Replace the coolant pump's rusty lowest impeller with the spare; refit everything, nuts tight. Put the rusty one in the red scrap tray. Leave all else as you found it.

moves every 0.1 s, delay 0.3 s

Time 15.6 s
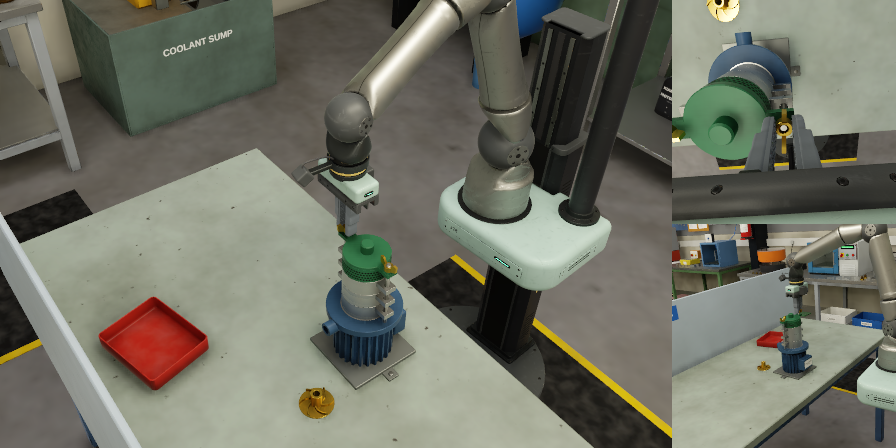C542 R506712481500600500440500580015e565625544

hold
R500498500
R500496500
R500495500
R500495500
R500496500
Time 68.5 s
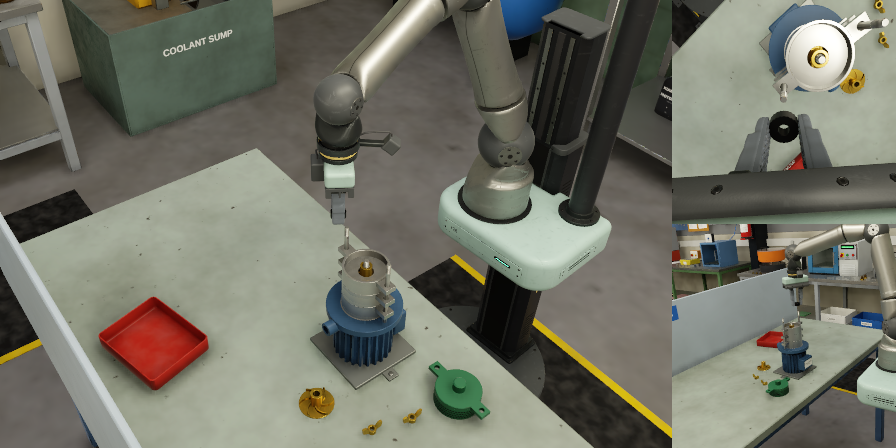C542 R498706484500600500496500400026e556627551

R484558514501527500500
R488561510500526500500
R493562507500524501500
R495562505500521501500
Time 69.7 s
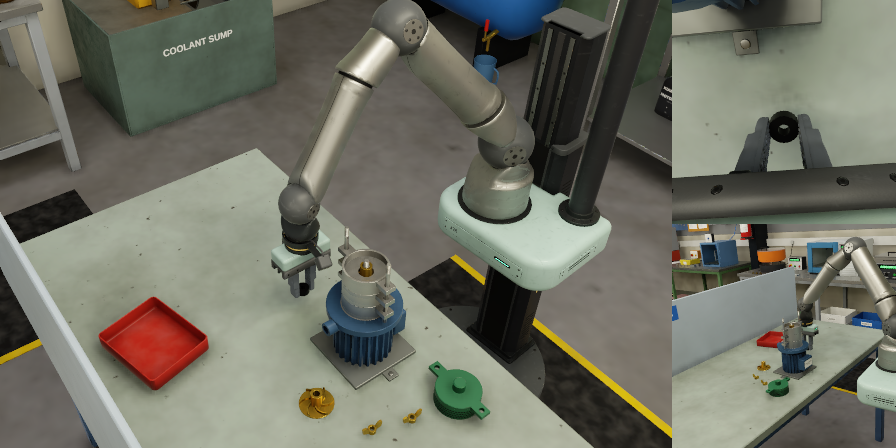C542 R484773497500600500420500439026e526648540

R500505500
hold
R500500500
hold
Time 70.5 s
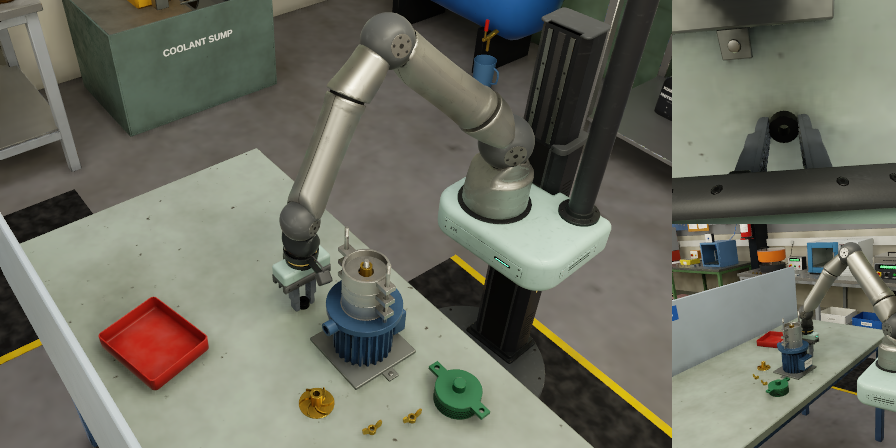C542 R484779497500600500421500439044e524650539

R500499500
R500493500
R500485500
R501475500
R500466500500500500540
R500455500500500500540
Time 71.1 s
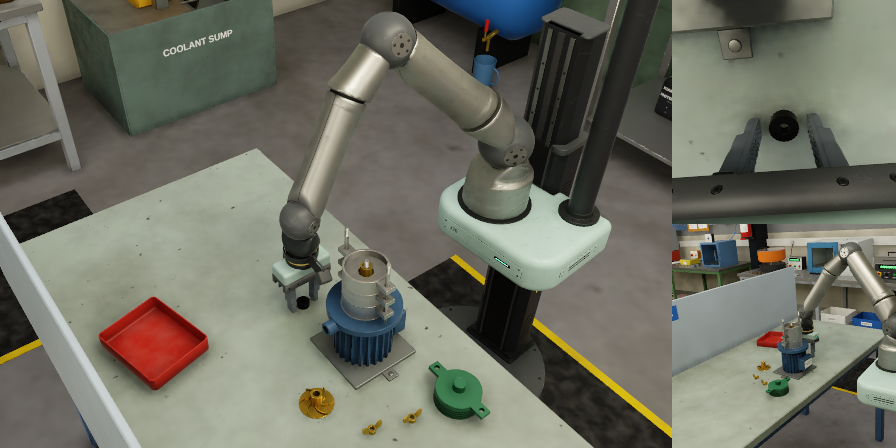C542 R484778497500600500421500439044e524650539

R501447499500500500540
R503441497500500500522
R505438495
R508438493
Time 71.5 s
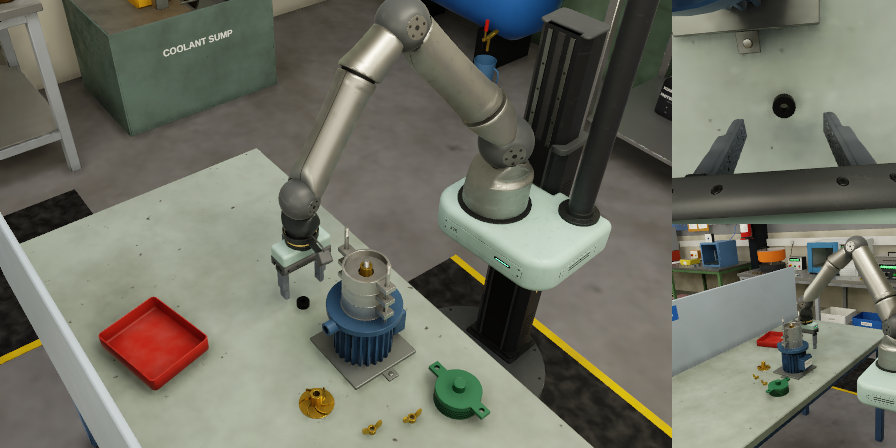C542 R484763497500600500421500439084e532642543

R511439490500500499500
R514441487
R518444484
R523449479
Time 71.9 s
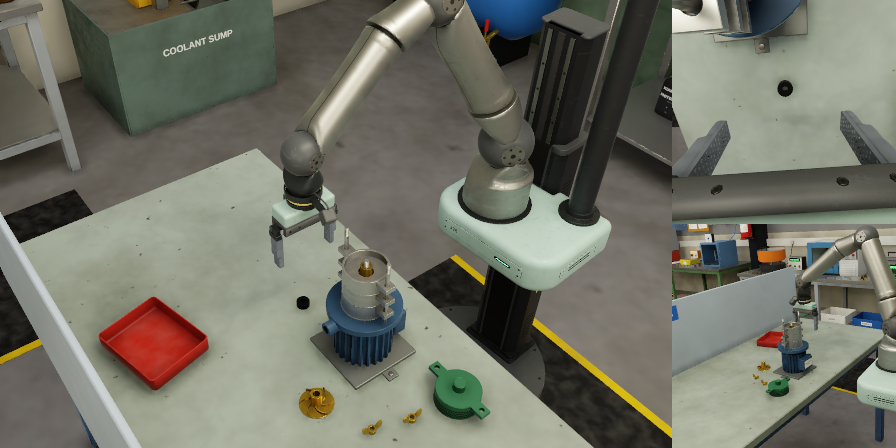C542 R487733494499600500421500439106e549631547

R528457474
R530469472
R532482471
R530497473e504499496
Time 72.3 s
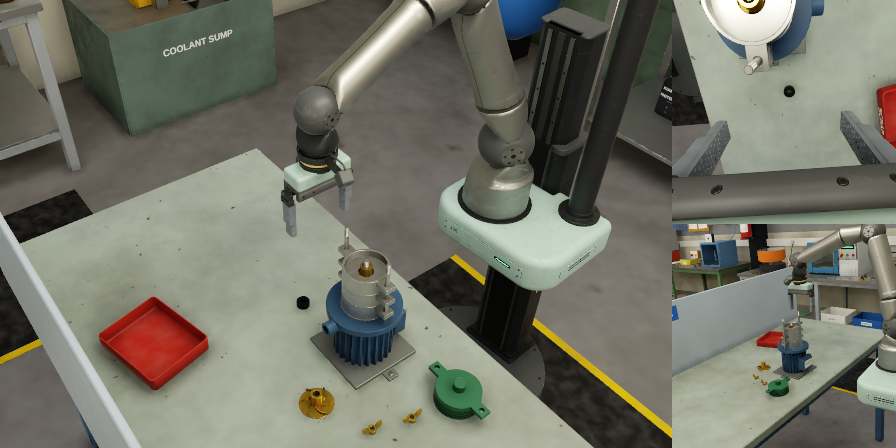C542 R495712488500600500421500439106e558627547

R527510476
R520524482
R514533487
R507536493
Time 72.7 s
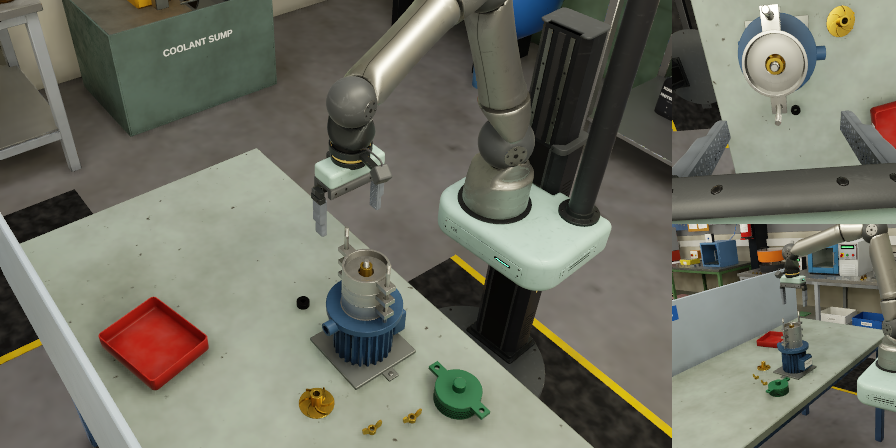C542 R510704474500600500420500439106e563626544

R502535498
R500530500
R499525500
R500517500
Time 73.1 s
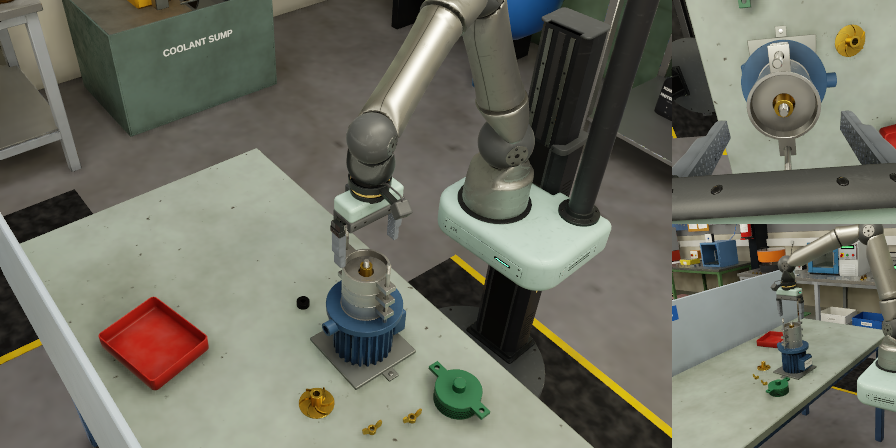C542 R515718469500600500420500439106e559628541

R500511500
hold
hold
hold
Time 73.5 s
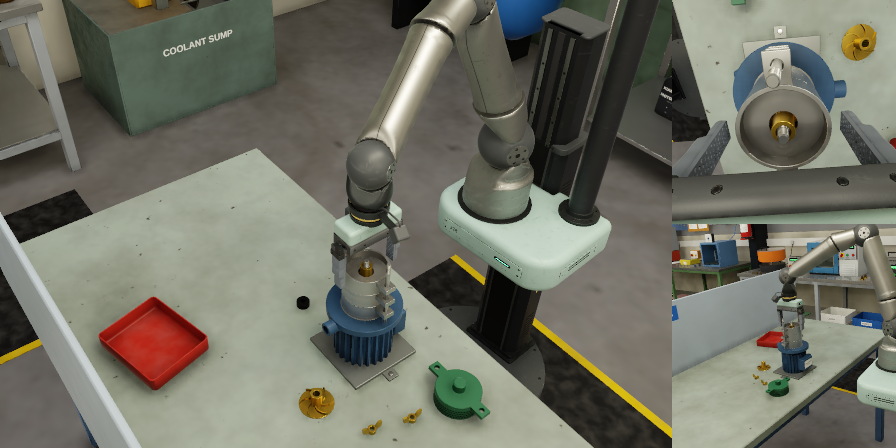C542 R515727469500600500420500439106e556629540

R500500500500500500460
R500500500500500500460
R500500500500500500460
R500500500500500500490
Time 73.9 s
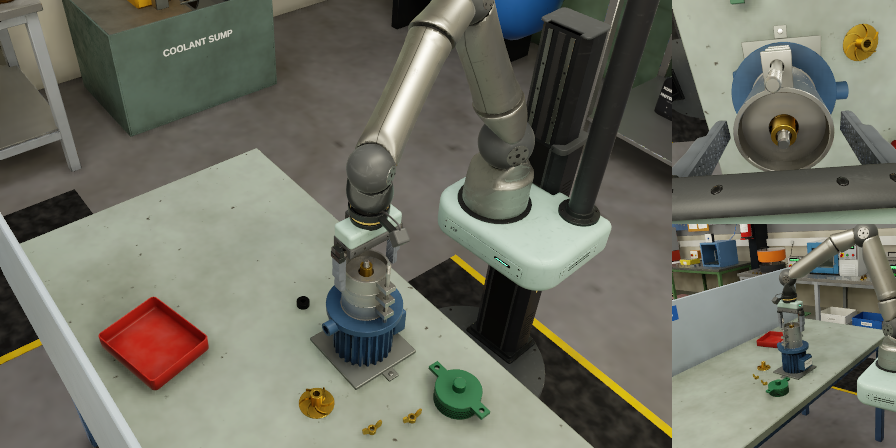C542 R515728469500600500420500439103e556629540

R500499500500500500490
R500493500500500500490
R500484500
R500473500
R500463500
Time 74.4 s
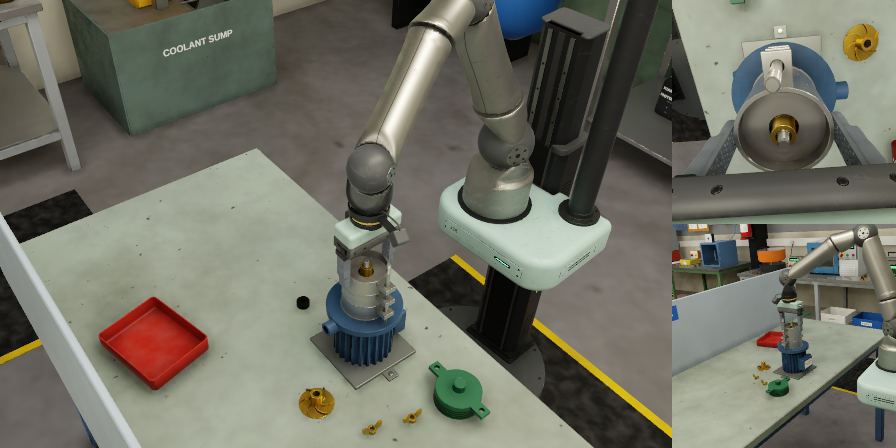C542 R515728469500600500420501439086e556629540

R500457500
R499457502
R496462506
R492469512
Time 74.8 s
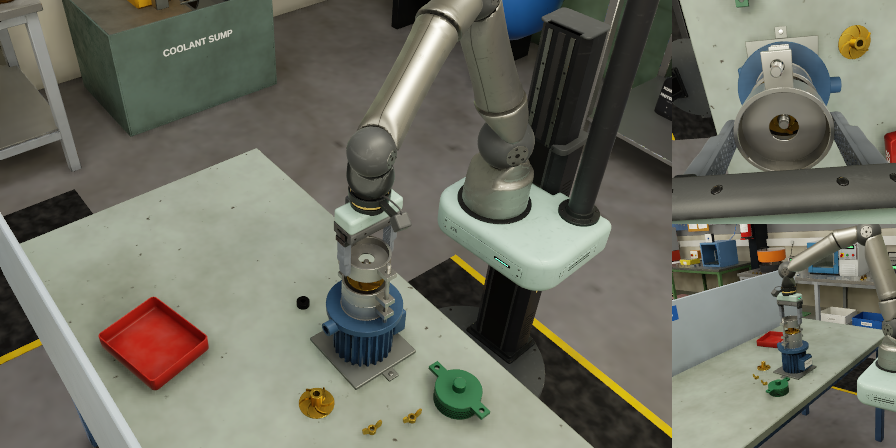C542 R515715469500600500420500439086e561627542

R485479522
R479488532
R473497540
R470506546
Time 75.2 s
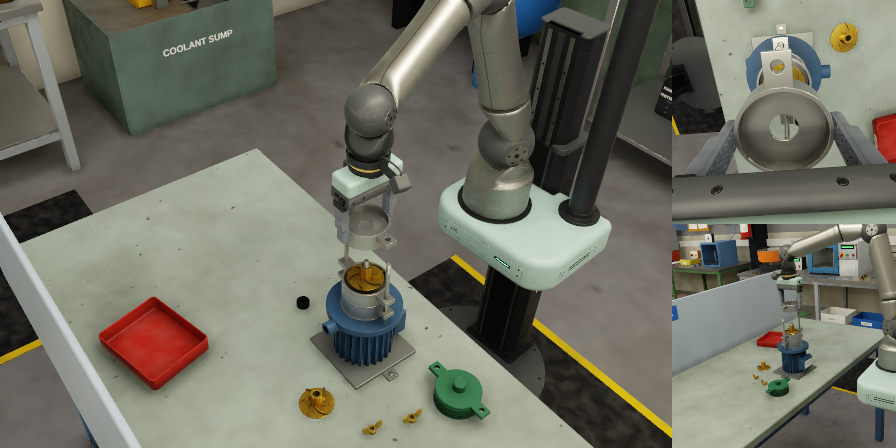C542 R513701472500600500420500439086e565625544

R467514549
R467519550
R468524549
R469528547
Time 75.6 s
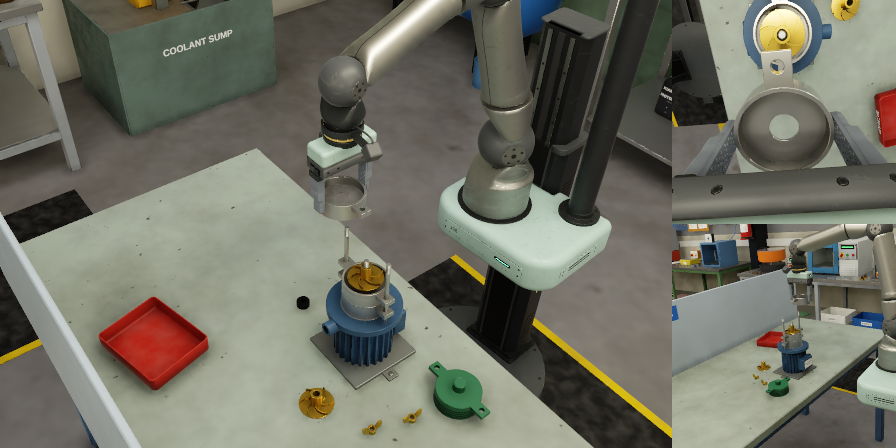C542 R502700489500600500421500439086e568624548

R470531545e479506513
R471534544
R472537543
R473540540
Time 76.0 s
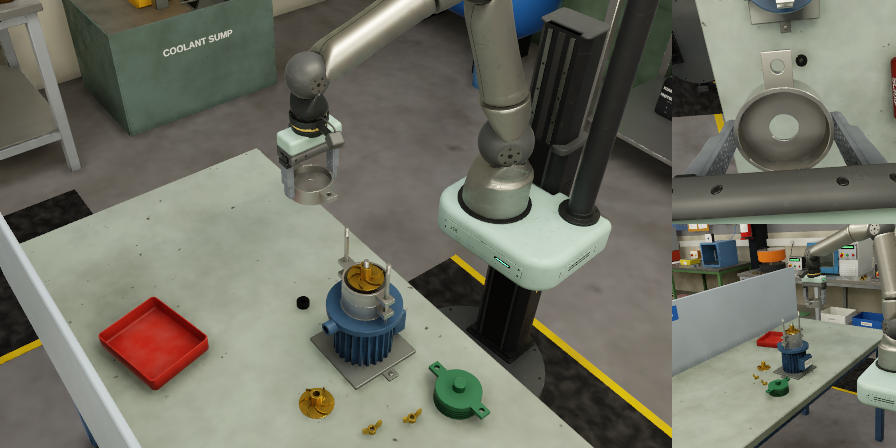C542 R486712513500600500420500439086e560626554

R475543538
R477545536
R479548532
R481550528
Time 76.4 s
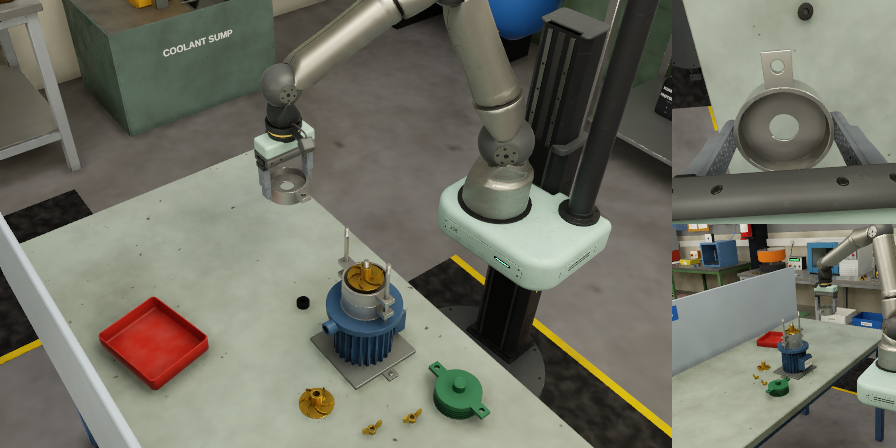C542 R474730531501600500420501439086e547631560

R485549522
R489546516
R492541510
R495536505
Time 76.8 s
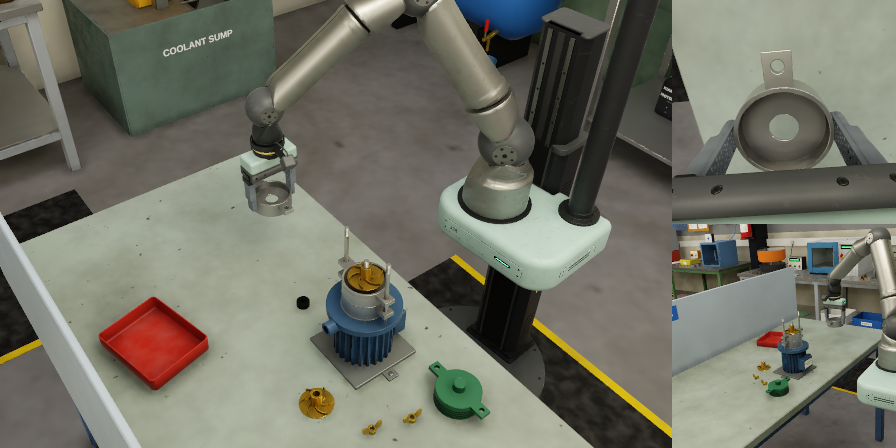C542 R465752545501600500420501439086e533641565

R498529502
R499522500
R500515500
R500509500
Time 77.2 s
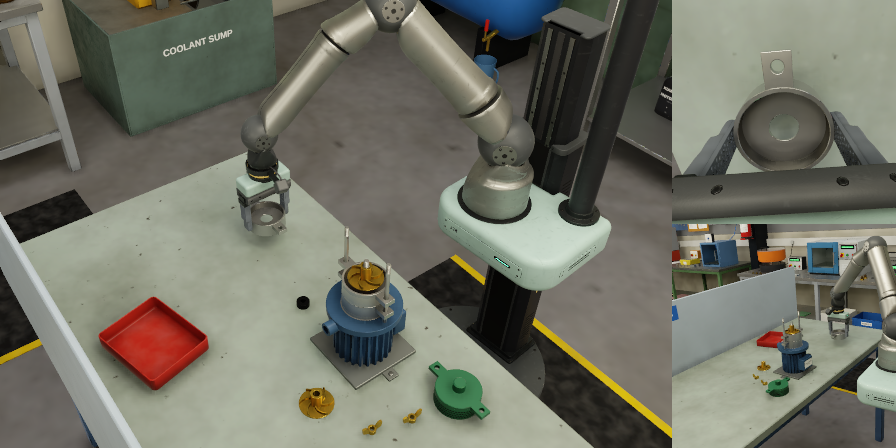C542 R462768549500600500420501439086e525647567

R500504500
hold
hold
R500500500500500500518
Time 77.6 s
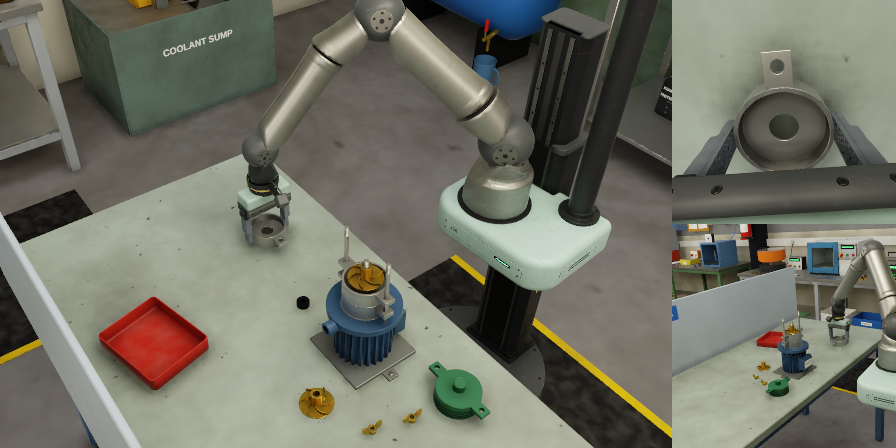C542 R462777549500600500420500439086e521652567

hold
hold
hold
R501496500
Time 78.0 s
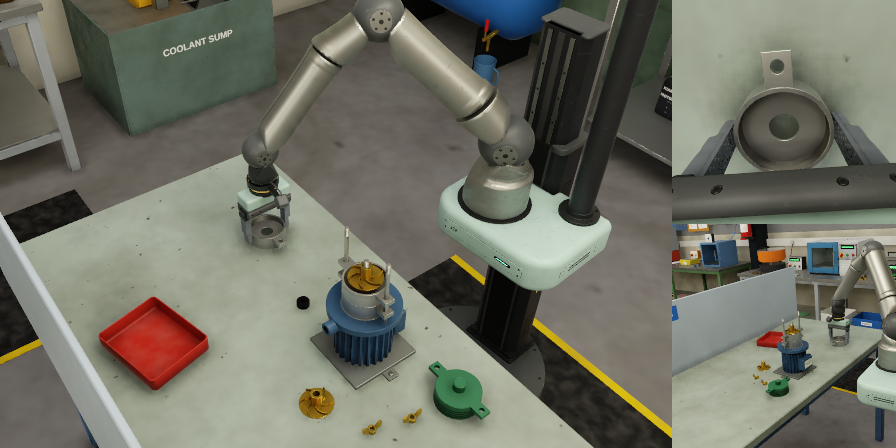C542 R462777549500600500420500439104e521652567

R501489499
R501479498
R502470497
R505460494
R508452488
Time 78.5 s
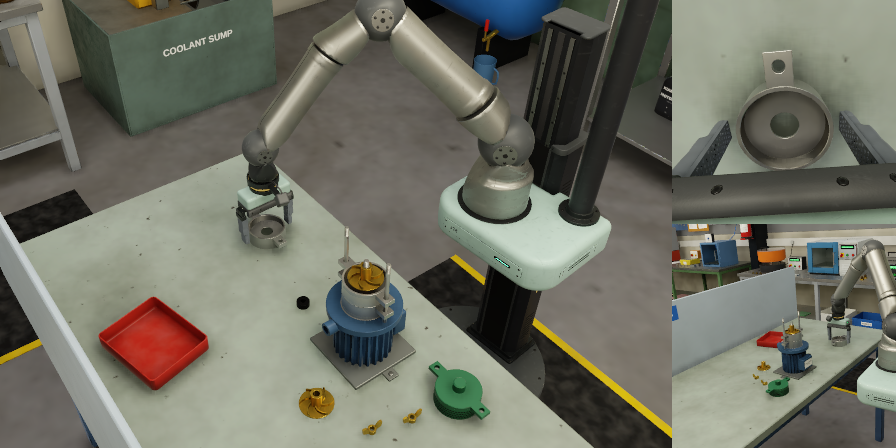C542 R462773549500600500420500439104e524649567

R512447482500500500460
R515446477500500500460
R519447471500500500460
R522450467500500499481
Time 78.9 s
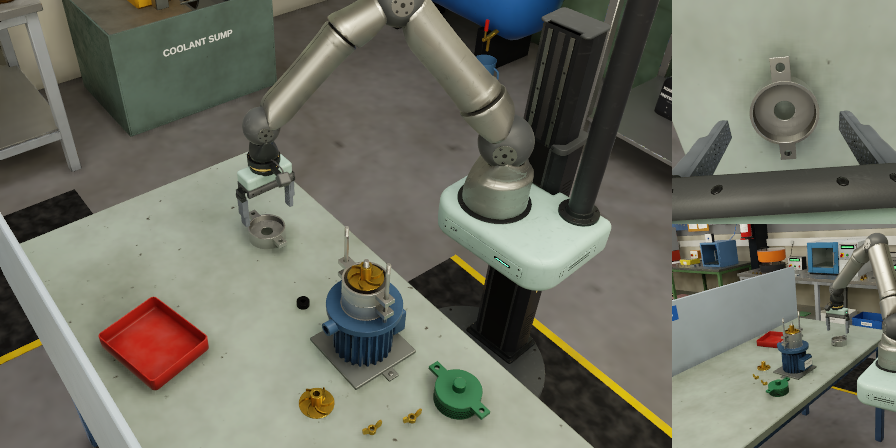C542 R464757546500600500420500439104e532642565

R524453463
R526457460
R528461457
R530465455
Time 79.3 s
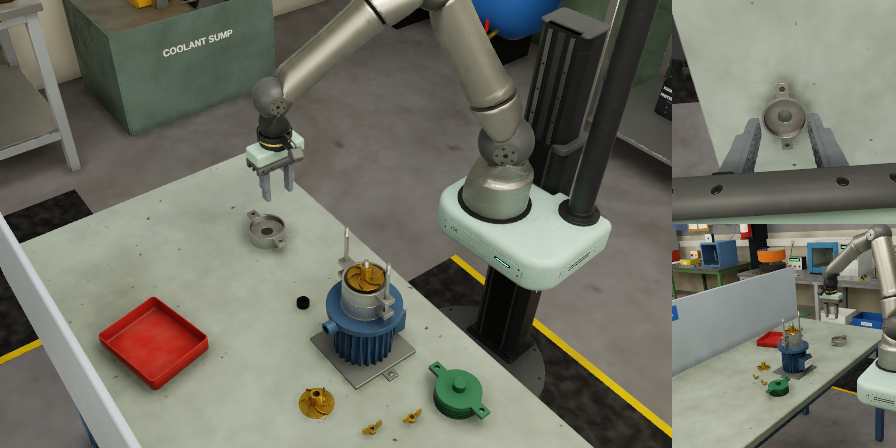C542 R473732532500600500420500440044e550630558

R531469453
R533473451
R533479449
R533486449
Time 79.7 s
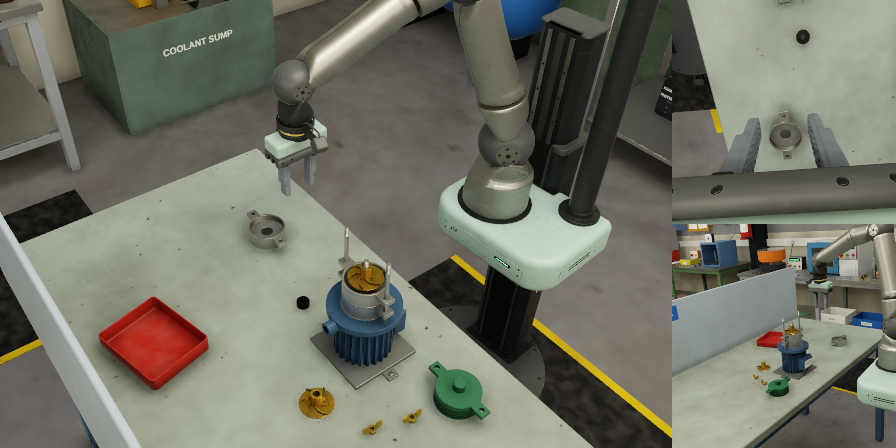C542 R486715513500600500420500439044e562625553

R532493452
R530500455
R526508460
R522517466e489505491
